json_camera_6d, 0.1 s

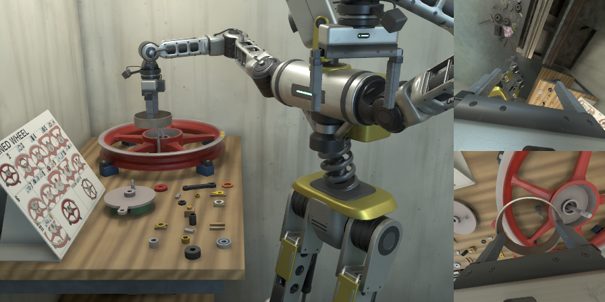R -248 -124 1658, 1 95 32, 1 -32 95, 103. L 202 -79 794, 1 95 33, -99 5 -10, 110. Base. Camera 616, -1 -95 -32
{"right": {"position": [-0.248, -0.124, 1.658], "rotation": [-1.000, 0.009, 0.012, 0.009, -0.317, 0.948], "gripper": 0.103}, "left": {"position": [0.202, -0.079, 0.794], "rotation": [0.110, 0.322, -0.940, -0.994, 0.046, -0.100], "gripper": 0.110}, "base": [0.000, 0.000, 0.000]}

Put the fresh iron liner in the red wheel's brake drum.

{"right": {"position": [-0.244, -0.153, 1.704], "rotation": [-1.000, 0.009, 0.014, 0.010, -0.321, 0.947], "gripper": 0.110}, "left": {"position": [0.202, -0.079, 0.794], "rotation": [0.110, 0.322, -0.940, -0.994, 0.047, -0.100], "gripper": 0.110}, "base": [0.000, 0.000, 0.000]}
